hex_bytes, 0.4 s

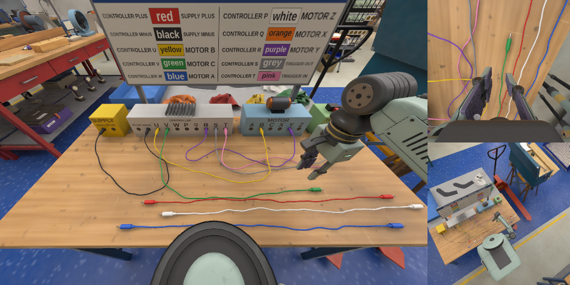R 290 369 240, 1 100 0, 19 0 -98, 28. Base. Head 0 46. Camera 478, 0 72 69, 100 0 0

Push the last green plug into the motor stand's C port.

9FD95693E7F77F49C4C4C800800800800800
